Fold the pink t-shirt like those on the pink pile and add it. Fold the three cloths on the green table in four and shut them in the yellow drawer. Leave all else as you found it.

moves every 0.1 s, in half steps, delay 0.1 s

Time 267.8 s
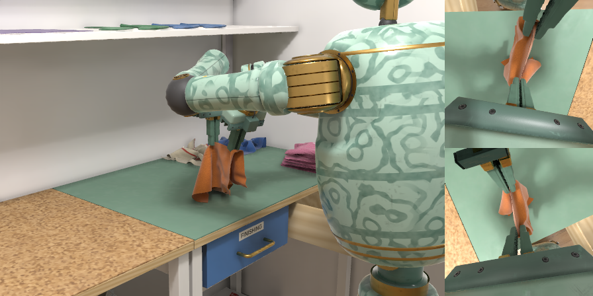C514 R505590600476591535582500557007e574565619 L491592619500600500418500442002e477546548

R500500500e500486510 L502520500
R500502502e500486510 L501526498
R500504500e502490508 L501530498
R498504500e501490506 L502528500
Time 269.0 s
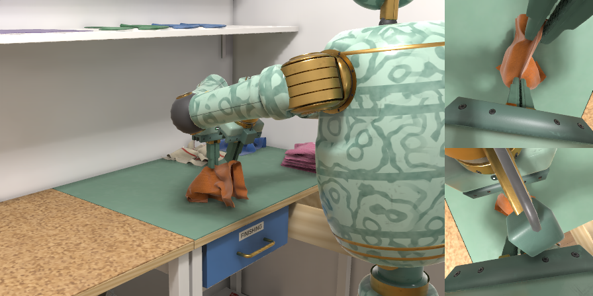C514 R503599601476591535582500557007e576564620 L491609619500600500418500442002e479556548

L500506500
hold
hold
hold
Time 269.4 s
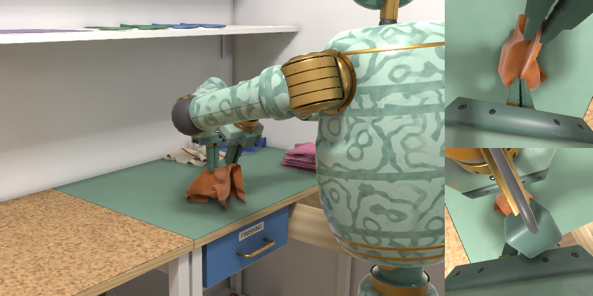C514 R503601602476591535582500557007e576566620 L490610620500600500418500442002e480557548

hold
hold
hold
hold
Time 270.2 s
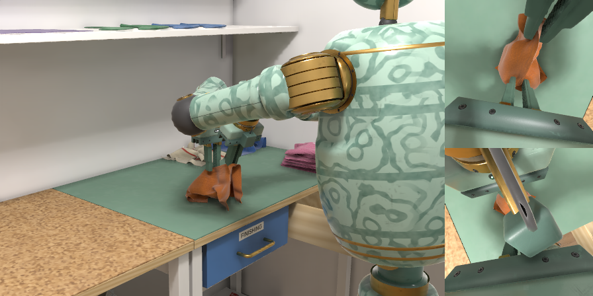C514 R503601601476591535582500557007e576566620 L490610620500600500418500442030e480557548

hold
L500494500
L500490500
hold
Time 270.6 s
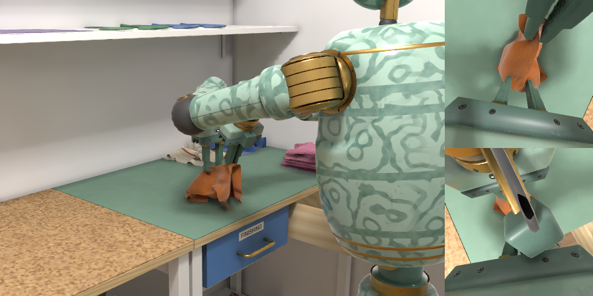C514 R503601601476591535582500557007e576566620 L490609620500600500418500442030e480557548

L501496498
hold
hold
hold
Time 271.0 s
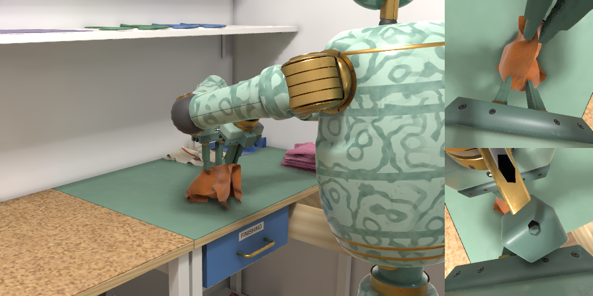C514 R503601601476591535582500557007e576566620 L490609620500600500418500442030e479557548

hold
hold
hold
hold
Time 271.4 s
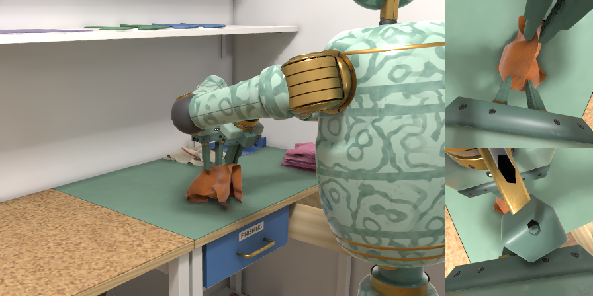C514 R503601601476591535582500557007e576566620 L490609620500600500418500442030e479557548

L497490497500494500500
L492478492500486500500
R500496498 L484468485500476502500
R500494498 L478464478500468502500
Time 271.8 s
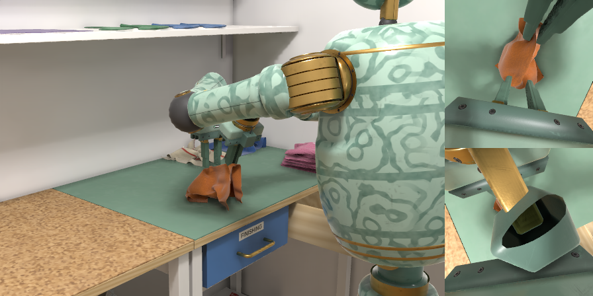C514 R503601601476591535582500557007e576566620 L489605618500600500425500434030e477554546

R501492498 L473466472500466500500
R502490500 L472472468500464500500
R500488500 L476484467498464500500
R500490502 L476492469498466500500
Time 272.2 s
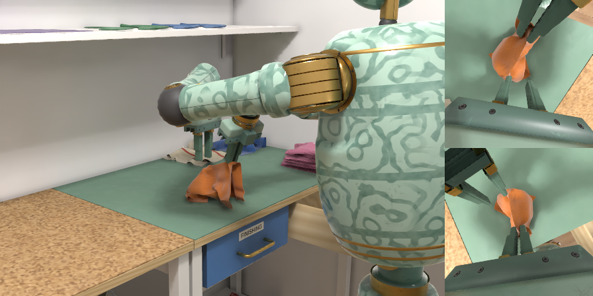C514 R503599601476591535582500557007e576564620 L483599611499600500445500416030e471550540

R501492504 L479496472500466498500
R499490506 L481498472500466500500
R498490509502500501500 L480500470500466500500
R498490511 L480500470500466500500
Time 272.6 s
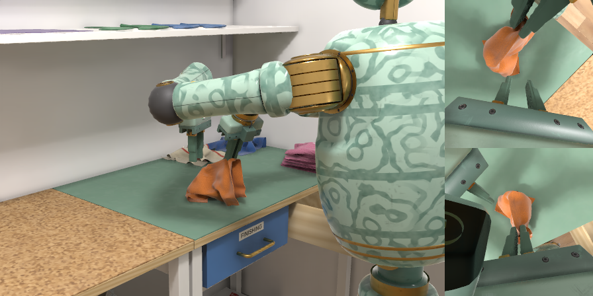C514 R503597603476590535582500557007e576563621 L478599605500600500468500405030e468548533

R499488513 L478500468500466500500
R498486517 L476500467498466500500
R496488519 L478500466498466500500
R496488519502500501500 L478500466500464500500
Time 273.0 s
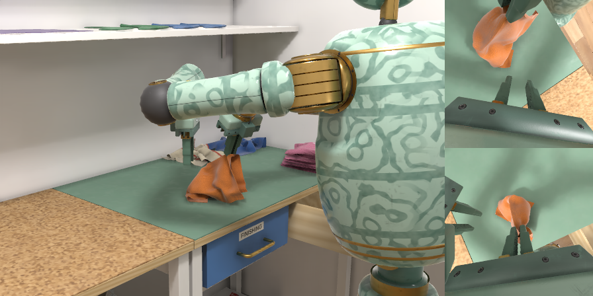C514 R502594607475590536582500557007e576562622 L473599598499600500494500400030e464547526

R494488520 L480500470500466500500
R494488520 L481500472500466500500
R495490522 L484502475500466500500
R495492522502500501500 L485502479500466498500
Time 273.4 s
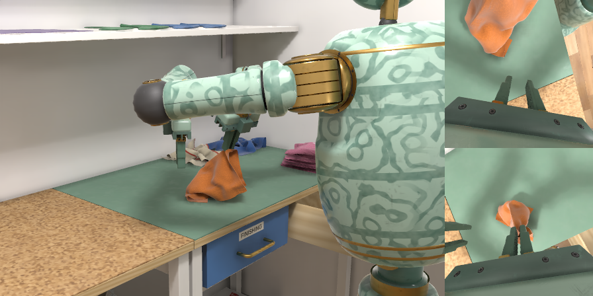C514 R501592610475590537582500557007e576561623 L469599593499600500518500402030e463546521

R493494522 L490502484500466498500
R493498520 L493502489501466498500
R493500520502500501500 L496502493505468495500
R492500518503500503500 L499502494510468491500
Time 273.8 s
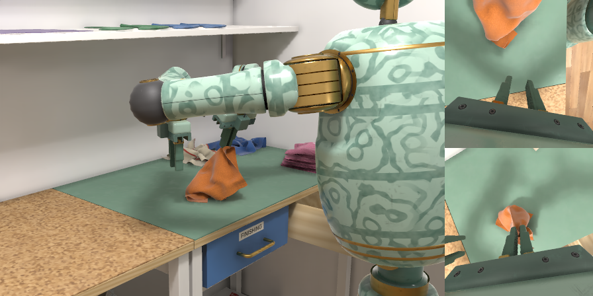C514 R499592616474589538582500557007e577560624 L467600589502600502545501411030e461545516

R492500518503500503500 L499502496512468491500
R490502519502500501500 L499504496512470491500
R489504521504500501500 L501506498512470491500
R486504520505500503500 L501508496512468489500
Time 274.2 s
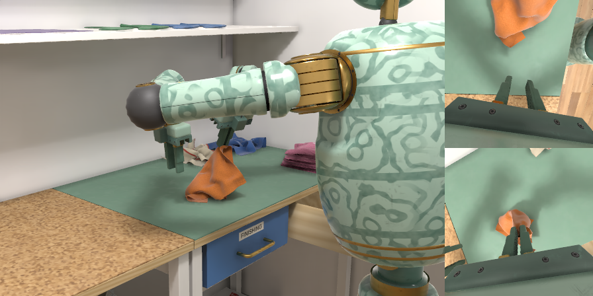C514 R497592620473588540582500557007e577560624 L466602589507599512565505424030e460546509

R486506520 L499506496512470491500
R487506522503500503500 L499508496512470491500
R485508524 L501508498512470491500
R485510524502498501500 L503510497512470489500
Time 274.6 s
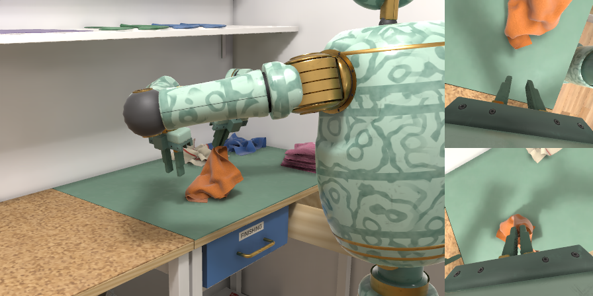C514 R493594625471586542582500557007e577560624 L466603588510597524581506442030e460548503

R485510522503498503500 L501510498512468489500
R483510525505500503500 L501512496512468491500
R483512525 L503510497512470491500
R483512523502500501500 L501510498512472491500
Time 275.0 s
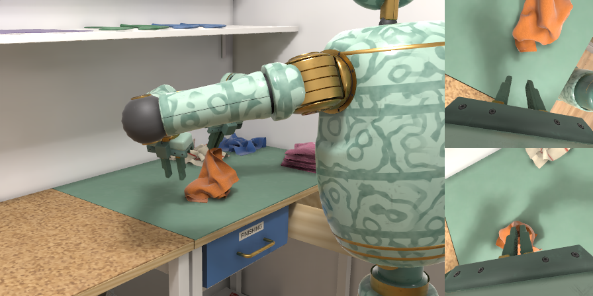C514 R489597631470585544582500557007e576560623 L466606588510593535593503464030e461550496

R486510520503500503500 L501508498510476491500
R489508515 L501506498507482494500
R496504507 L504504499503490497500
hold
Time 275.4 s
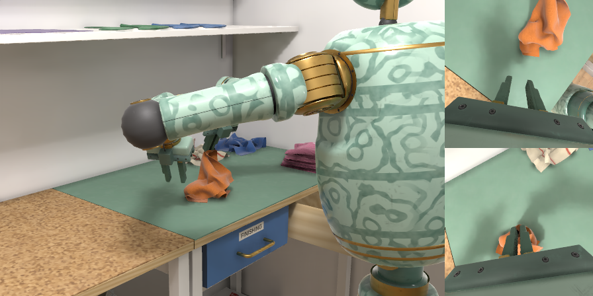C514 R487599634469584545582500557007e575559622 L467608587509591541597501477030e461551492

hold
hold
R496508507502500501500
R489518515
R483526523502500501500 L500498500
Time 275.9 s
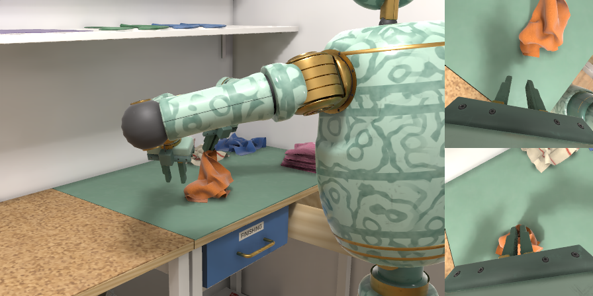C514 R486600635469583545582500557007e574560621 L467608587509591541597501477030e461551492

R476532530505500503500
R475538533505498505500
R475538533505498503500
R475538533505500503500
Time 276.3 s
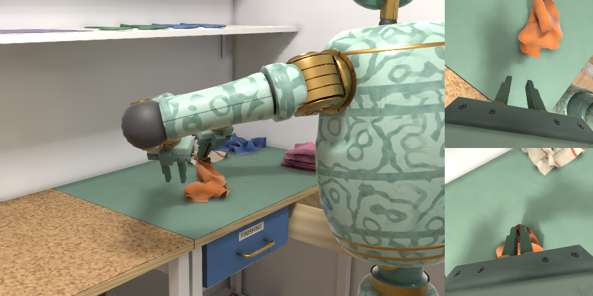C514 R481608642467582548582500557007e571560616 L467608587509591541597501477030e461551492

R474536531505500505500
R479530525
R486520518503500503500
R494508510
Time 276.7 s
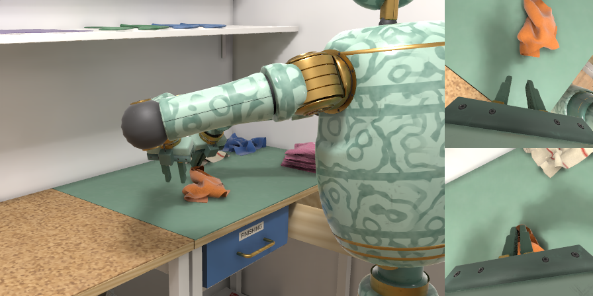C514 R476615648465579550582500557007e564557607 L467608587509591541597501477030e461551492

hold
hold
hold
hold
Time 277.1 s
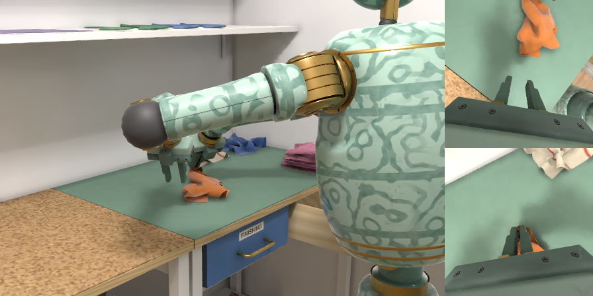C514 R475616649465579550582500557007e564557606 L467608587509591541597501477030e461551492

R500500498502500500513
hold
R500498500500500500500
R502498500
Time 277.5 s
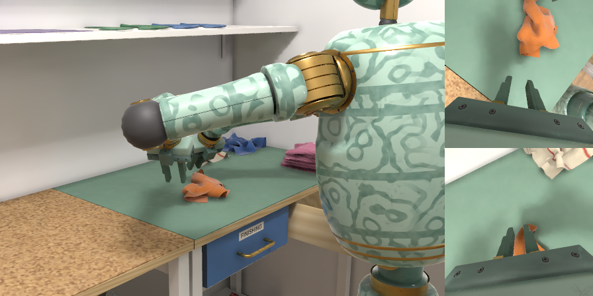C514 R475616649465579551582500557020e563557605 L467608587509591541597500477030e461551492

R502498500500500500515
hold
hold
hold
hold
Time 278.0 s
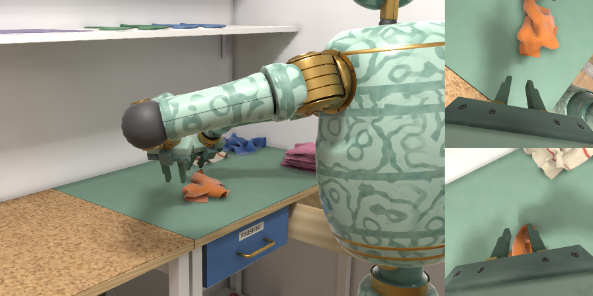C514 R475616649465579551582500557035e563557605 L467608587509591541597501477030e461551492

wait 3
R505488503498498500500
R512474507498494499500
R526460514498492499500
R537454516498490499500
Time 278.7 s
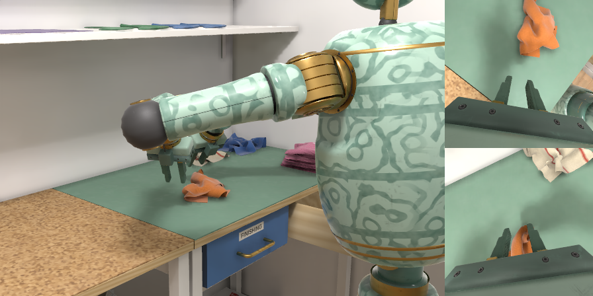C514 R478611651464580549580500560035e569558615 L467608587509591541597500477030e461551492

R549460515495486497500e562506580
R556472511495484497500
R563486506495480495500
R566496501495478495497
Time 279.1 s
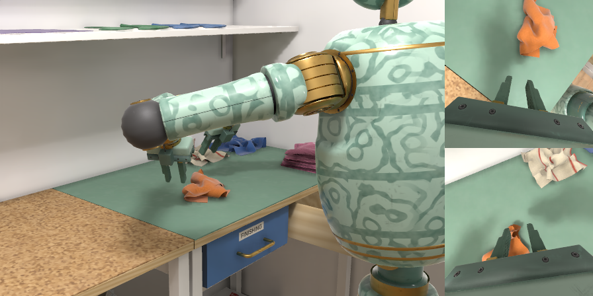C514 R488605653460581543574500568035e580560628 L467608587509591541597500477030e461551492

R566500499497478495500
R566502492497478495500
R568504490497480495500
R567504488497482497500
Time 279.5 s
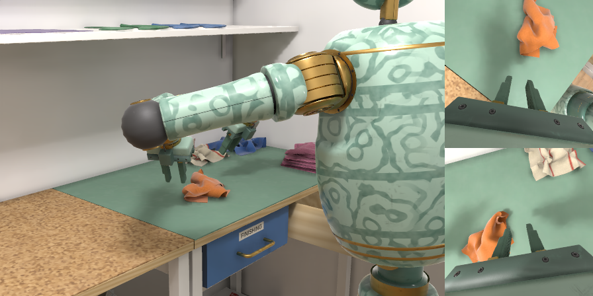C514 R502605652457584534561500579032e596564638 L467608587509591541597500477030e461551492

R565506487497484497500e566500527
R564506485495484495500
R566508482495484495500
R564508483497486497500
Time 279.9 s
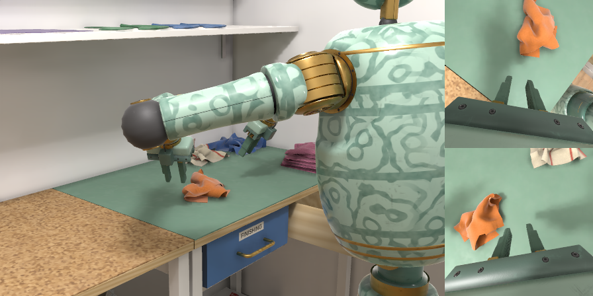C514 R518606648455586526550500587032e614565645 L467608587509591541597500477030e461551492

R552506486497488497500
R536506489498492499500
R519504493
hold
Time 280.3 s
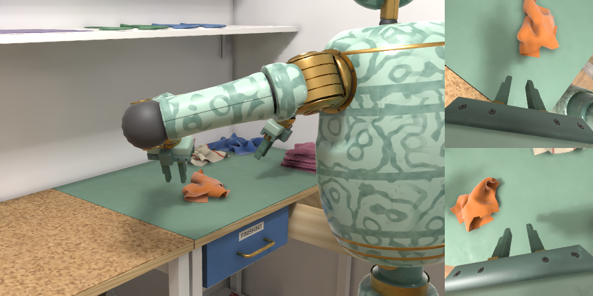C514 R527608646455586522544501590032e623565646 L467608587509591541597500477030e461551492

R500500500500500498500
R500500500
hold
R500498498
R492500492500498500500
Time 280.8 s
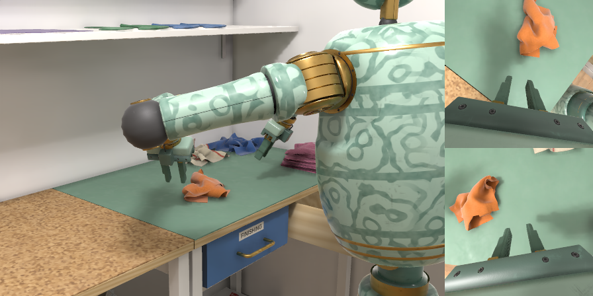C514 R527608646455587522544500590032e622565646 L467608587509591541597501477030e461551492

R481500482500494500500
R468504471500492500500
R461508464500490500500
R457510459500486502500
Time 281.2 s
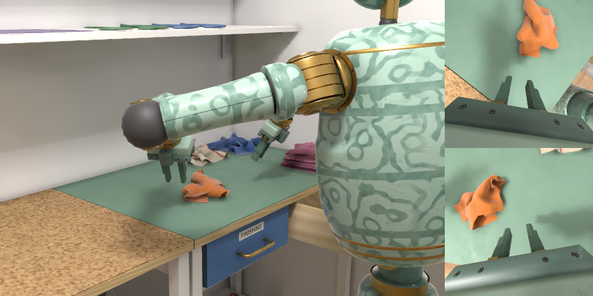C514 R522608641455587520540500592032e616566645 L467608587509591541597501477030e461551492

R458514461500486502500
R458518463500486500500
R457520465500486500500
R456524469500484500500
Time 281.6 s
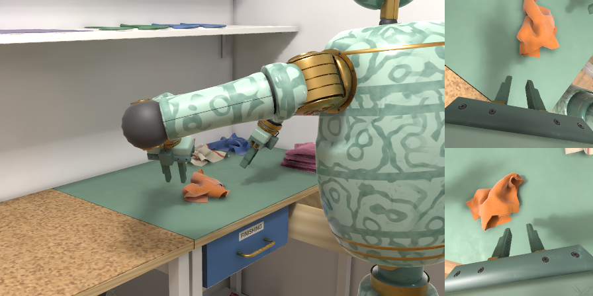C514 R512612633453587515530500595032e607569641 L467608587509591541597501477030e461551493

R459528473500484502500
R462536478500490502500
R467540483
R475534490
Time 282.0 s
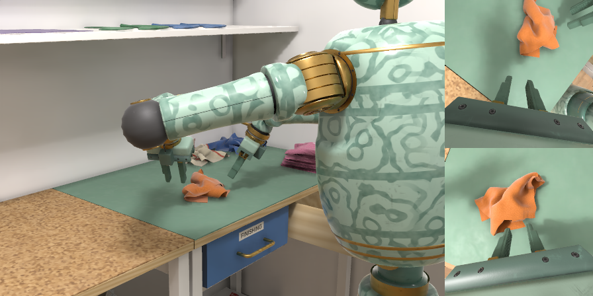C514 R503619628451587510522500598032e600572635 L467608587509591541597501477030e461551493

R485526495
R496514499
hold
R500498500
